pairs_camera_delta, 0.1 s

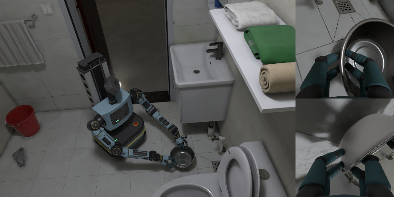R 232 567 1948, 86 38 34, 37 -92 11, 2, tips 18 -6 129, 19 12 129, -19 7 130, -19 -6 129. L 345 456 2043, 55 81 22, -43 49 -76, 0, tips 19 7 129, 19 -5 130, -19 -7 129, -19 7 129. Camera 1861, -10 -72 -69

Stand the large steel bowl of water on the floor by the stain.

R: position x=+8 y=+11 z=+18 rotation rx=+0.1 ry=+0.5 rz=-1.1 grip=-2 thumb thumb_x=-1 thumb_y=+12 thumb_z=-5 index index_x=+0 index_y=-12 index_z=-5 middle middle_x=+0 middle_y=-35 middle_z=-30 ring ring_x=+0 ring_y=+32 ring_z=-26 | L: position x=+11 y=+14 z=+18 rotation rx=+0.5 ry=+0.2 rz=+0.4 thumb thumb_x=+0 thumb_y=-18 thumb_z=-10 index index_x=+0 index_y=+27 index_z=-18 middle middle_x=+0 middle_y=+25 middle_z=-16 ring ring_x=+0 ring_y=-27 ring_z=-19
